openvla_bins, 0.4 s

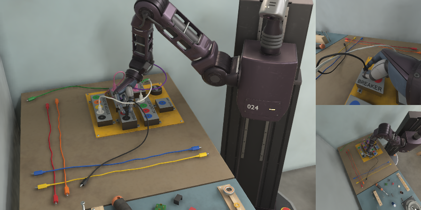R -110 18 1369, 20 97 -11, -96 18 -22, 1, tips 12 29 105, 14 49 106, 6 37 54, -9 36 48, -18 35 43. Base. Camera 829, -1 -84 -55

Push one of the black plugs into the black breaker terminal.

128 133 131 128 128 128 0 128 129 127 128 126 127 128 128 128 128 128 128 128 128 128 128 128 128
